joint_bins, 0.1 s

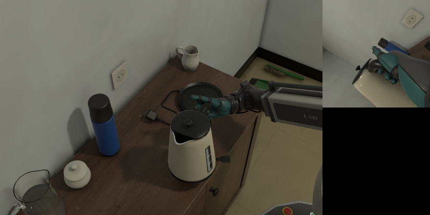R joints 12 59 8 104 -88 -26, 511 127 1009, -27 94 21, 96 27 2, 0, tips 64 95 79, 22 40 79, 5 32 69, -11 31 67, -28 44 79. Torso joints 702. Camera 137 808 1959, 41 -52 -75, -81 -58 -4

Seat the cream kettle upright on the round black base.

134 131 134 125 123 132 0 128 128 128 128 128 128 128 128 128 127 128 128 128 128 127 128
